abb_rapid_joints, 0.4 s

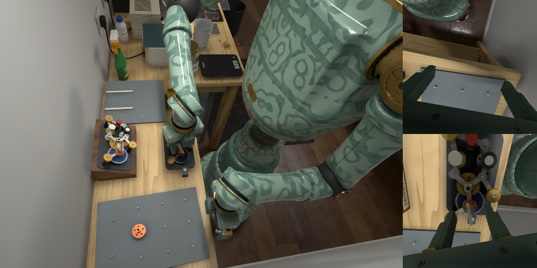R joints 67 1 -105 81 90 -86 8, 358 52 96, 1 0 -100, -97 -25 -1, 46. L joints -7 7 2 118 61 -140 51, 298 277 92, 0 1 -100, 9 100 1, 110. Torso joints 462. Base. Camera 449 394 731, -22 -50 -84, -97 23 12
T_ROB_R: MoveAbsJ [67.2,0.9,-104.7,81.0,90.5,-85.9,8.0], vmax, fine, tool0;
T_ROB_R: g_MoveTo 46.4;
T_ROB_L: MoveAbsJ [-6.7,7.2,1.8,118.4,61.4,-140.1,50.6], vmax, fine, tool0;
T_ROB_L: g_MoveTo 110.0;
Set_torso [461.9];
Set_base [0.0,0.0,0.0];

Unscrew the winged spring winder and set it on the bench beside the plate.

T_ROB_R: MoveAbsJ [67.1,1.0,-104.5,80.9,90.5,-85.7,-20.2], vmax, fine, tool0;
T_ROB_R: g_MoveTo 0.0;
Set_base [-0.1,0.0,0.0];
